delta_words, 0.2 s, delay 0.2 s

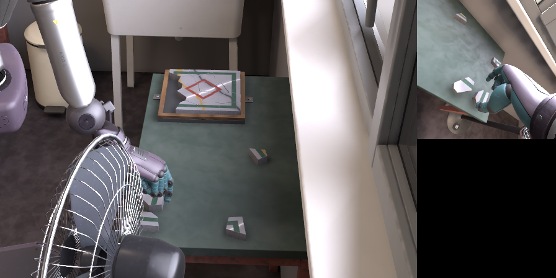R -117 990 1105, 1 100 -10, 100 -1 0, 40, tips 15 9 124, 15 84 125, 7 44 74, -10 40 66, -21 39 59. Base. Camera 1052, 1 60 80, 100 -1 0

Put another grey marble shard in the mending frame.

R left 5 down 12 near 27 ccw 1 close 1t500500500i500500500m500500500r500500500l500500500 B500500500
